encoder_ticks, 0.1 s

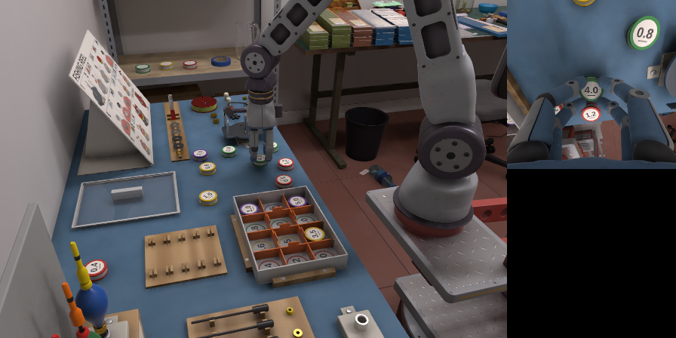R joints 35 16 124 0 40 65, 668 -246 44, 0 0 -100, -17 -99 0, 15, tips 19 -14 147, 18 17 147, -18 16 147, -18 -17 146. Torso joints 262. Camera 903 634 583, -20 -82 -54, -97 24 0
2446,2231,3460,2046,2501,2784,15,19,-14,147,18,17,147,-18,16,147,-18,-17,146,262

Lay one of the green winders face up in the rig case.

2418,2181,3475,2054,2538,2795,0,19,-8,146,18,12,145,-18,7,145,-18,-12,145,262
